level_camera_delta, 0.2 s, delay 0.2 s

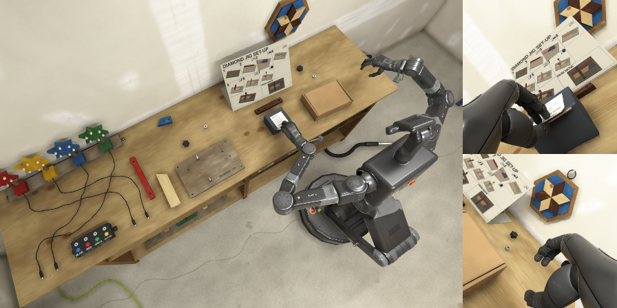R 724 1206 973, -29 93 23, -73 -38 57, 48, tips 15 16 125, 24 78 125, 7 78 126, -10 40 66, -21 39 59. L 268 1322 692, -33 76 56, 38 65 -66, 1, tips 15 -39 123, 24 -54 126, 6 -55 125, -9 -40 60, -21 -40 54. Base. Camera 1409, -2 93 37, 100 3 0

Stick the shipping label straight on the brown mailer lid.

R491507499498491496499t500500500i500500500m500500500l499500499 L495472510499500500499t501492498i498509497m500505498r500499497l500499497 B500500500
